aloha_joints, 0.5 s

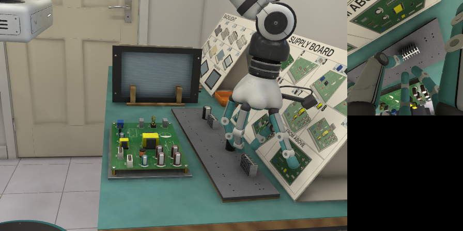R joints 28 60 69 -3 54 146, 640 -309 70, -9 -1 -100, -99 -14 9, 26, tips 0 -21 147, 112 -36 130, 13 17 147, -12 17 147, -112 -36 131. Torso joints 746. Base. Camera 366 -926 376, 17 92 -36, 99 -16 7
[0.481, 1.047, 1.212, -0.054, 0.946, 2.556, 0.16, 0.000, -0.021, 0.147, 0.112, -0.036, 0.130, 0.013, 0.017, 0.147, -0.012, 0.017, 0.147, -0.112, -0.036, 0.131, 0.746, 0.000, 0.000, 0.000]

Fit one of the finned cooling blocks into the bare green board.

[0.481, 1.114, 1.104, -0.046, 0.990, 2.635, 0.17, 0.000, -0.021, 0.147, 0.114, -0.037, 0.129, 0.013, 0.017, 0.147, -0.012, 0.017, 0.147, -0.112, -0.036, 0.129, 0.746, 0.000, 0.000, 0.000]
